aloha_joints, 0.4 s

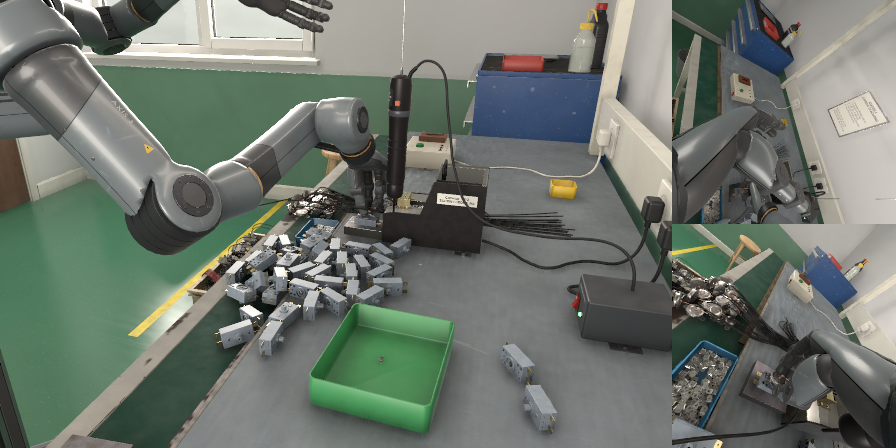R joints 24 27 -31 96 29 -63 5, 625 -120 54, 6 -4 -100, 84 54 3, 14, tips 17 32 124, 25 63 125, 6 62 125, -13 41 65. L joints 46 62 -22 119 -124 56 -48, 578 36 431, 39 -91 -18, -82 -42 39, 96, tips 17 13 122, 29 -106 123, 6 -107 125, -18 -107 121. Torso joints 651. Camera 112 -948 431, 43 81 -39, 88 -47 0
[0.795, 1.075, -0.384, 2.076, -2.155, 0.975, -0.846, 1.00, 0.017, 0.013, 0.122, 0.029, -0.106, 0.123, 0.006, -0.107, 0.125, -0.018, -0.107, 0.121, 0.426, 0.468, -0.534, 1.670, 0.513, -1.105, 0.082, 0.14, 0.017, 0.032, 0.124, 0.025, 0.063, 0.125, 0.006, 0.062, 0.125, -0.013, 0.041, 0.065, 0.651]

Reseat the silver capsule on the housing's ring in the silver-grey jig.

[0.796, 1.074, -0.384, 2.075, -2.156, 0.975, -0.846, 1.00, 0.017, 0.013, 0.122, 0.029, -0.106, 0.123, 0.006, -0.107, 0.125, -0.018, -0.107, 0.121, 0.427, 0.466, -0.535, 1.667, 0.512, -1.105, 0.083, 0.13, 0.017, 0.033, 0.123, 0.025, 0.061, 0.124, 0.006, 0.060, 0.124, -0.013, 0.040, 0.064, 0.651]
